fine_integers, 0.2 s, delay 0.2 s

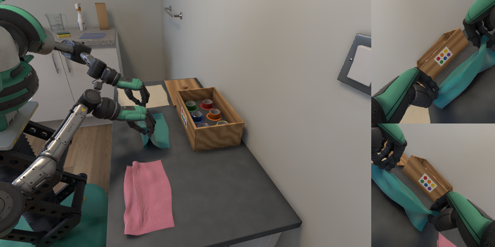R 472 -104 851, 31 0 -95, 93 19 30, 0, tips 16 41 123, 21 56 125, 4 56 124, -13 51 122, -28 53 109. L 476 88 856, 31 0 -95, -93 20 -31, 0, tips 16 -41 123, 23 -53 126, 4 -52 125, -13 -47 121, -27 -49 109. Base. Camera 452 -741 1312, 21 80 -56, 97 -24 2
47176,-10449,85098,18316,22282,2858,0,1618,4098,12275,2061,5619,12534,383,5574,12444,-1267,5140,12176,-2784,5333,10918,47612,8754,85562,-18182,22298,-2876,0,1568,-4133,12266,2309,-5325,12607,441,-5230,12460,-1252,-4731,12114,-2717,-4911,10938,0,0,0

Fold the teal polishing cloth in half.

44942,-10399,83327,17838,21828,3422,0,1740,5825,11550,2001,4435,12090,439,5173,12246,-1268,5133,12177,-2775,5329,10919,45385,8771,83755,-17769,21770,-3476,56,1799,-5931,11466,2013,-3896,12011,466,-4742,12231,-1253,-4733,12111,-2749,-4957,10939,17,-2,4
